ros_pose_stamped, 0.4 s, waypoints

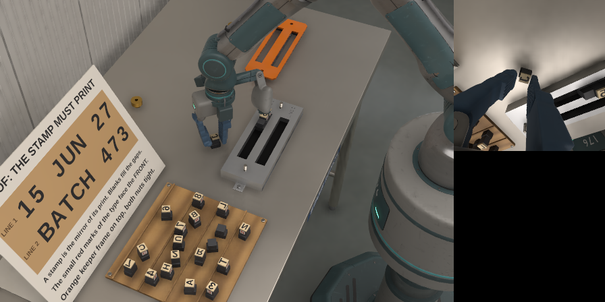R 555 -74 36, -1 0 -100, -90 -43 0, 24. Base. Camera 446 913 1129, 6 -65 -76, -100 -10 0
pose: {position: {x: 0.5555, y: -0.0741, z: 0.0356}, orientation: {x: 0.845, y: -0.535, z: -0.002, w: 0.001}}
gripper: {position: 0.0244}
base: {forward: 0.0000, left: 0.0000, turn_left: 0.000}

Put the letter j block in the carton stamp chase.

pose: {position: {x: 0.5568, y: -0.0733, z: 0.0268}, orientation: {x: 0.846, y: -0.533, z: 0.003, w: 0.006}}
gripper: {position: 0.0124}
base: {forward: 0.0010, left: 0.0007, turn_left: 0.000}
